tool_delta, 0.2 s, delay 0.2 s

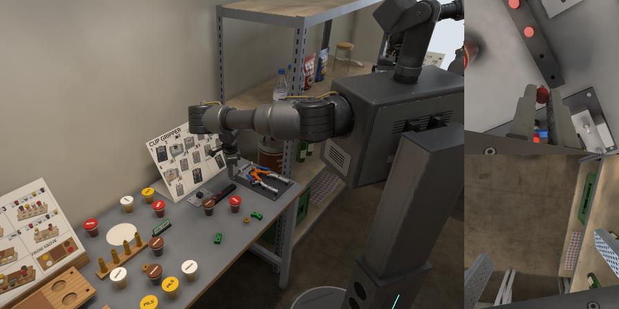R 636 506 1263, 1 100 0, -94 0 34, 110. L -19 871 1157, 0 100 0, -18 0 98, 13. Base. Camera 983, -1 55 83, 100 1 0

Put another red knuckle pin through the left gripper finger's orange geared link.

R499500500 L408513486501500500494 B500500500
